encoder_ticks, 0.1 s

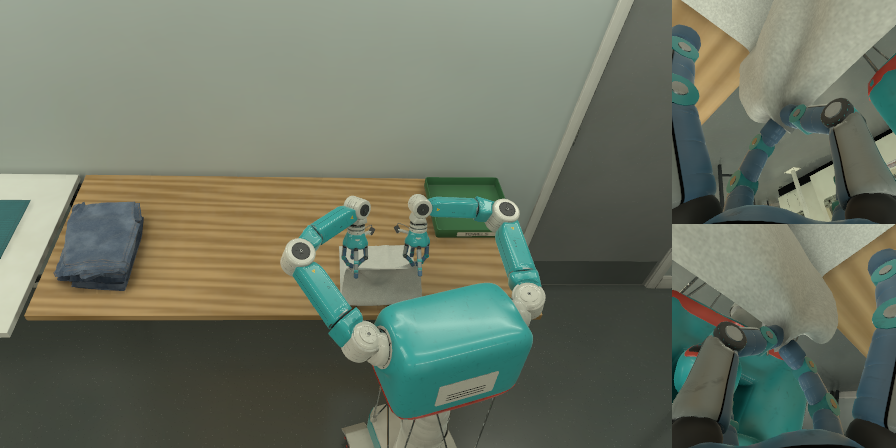R joints 101 37 -69 94 -53 95 6, 355 -37 185, -39 10 -91, -26 -97 1, 0, tips 0 -8 121, 75 0 121, 0 4 118, -83 0 119. L joints 105 50 -82 92 -53 106 -40, 401 174 187, -40 12 -91, -27 -96 -1, 0, tips 0 6 119, 75 0 122, 0 -6 119, -76 0 122. Torso joints 355. Base. Camera -747 661 1643, 66 -24 -71, -30 -95 4
3195,2470,1266,3113,1441,3124,2121,0,0,-8,121,75,0,121,0,4,118,-83,0,119,3247,2621,1121,3090,1443,3255,1590,0,0,6,119,75,0,122,0,-6,119,-76,0,122,355,0,0,2048

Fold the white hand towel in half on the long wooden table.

3196,2470,1266,3113,1441,3123,2122,0,0,16,100,76,0,122,0,-26,88,-85,0,117,3248,2621,1121,3090,1442,3255,1590,0,0,-16,101,75,0,122,0,24,88,-76,0,122,355,0,0,2048
